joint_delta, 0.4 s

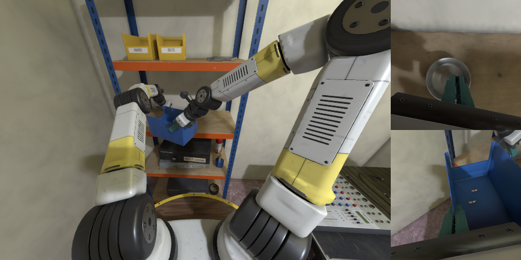R joints 46 18 77 130 -1 10 -38, 505 104 146, 38 61 -70, 87 -49 3, 3. L joints 9 60 8 43 1 45 -30, 928 196 40, 54 -20 -82, -35 -94 0, 6. Camera -44 -1 476, 85 -1 -53, -1 -100 0

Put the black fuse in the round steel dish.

R504500504502499495498498 L498530497464498505502499
